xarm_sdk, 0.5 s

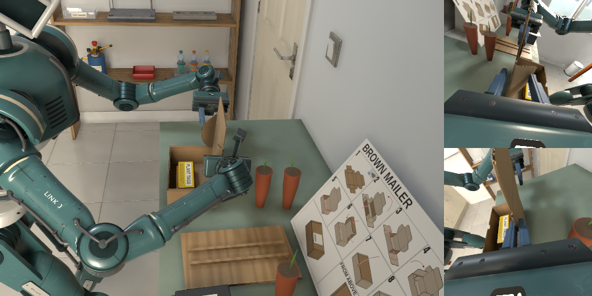R 523 -86 998, -2 90 -43, 100 -1 -9, 5. L 523 83 1002, -2 -94 -34, -100 -1 9, 46. Base. Camera 381 -936 1609, 14 82 -55, 99 -14 5
right.set_servo_cartesian([522.8, -85.6, 998.1, -168.6, -64.2, 78.9])
right.set_gripper_position(42)
left.set_servo_cartesian([523.4, 82.9, 1002.3, 165.8, -69.2, -76.1])
left.set_gripper_position(355)
base.move(0.0, 0.0, 0.0)

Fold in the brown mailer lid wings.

right.set_servo_cartesian([522.5, -85.0, 998.3, -168.6, -64.2, 79.0])
right.set_gripper_position(0)
left.set_servo_cartesian([532.7, 79.0, 1001.2, 165.6, -69.2, -78.4])
left.set_gripper_position(0)
base.move(0.0, 0.2, 0.0)
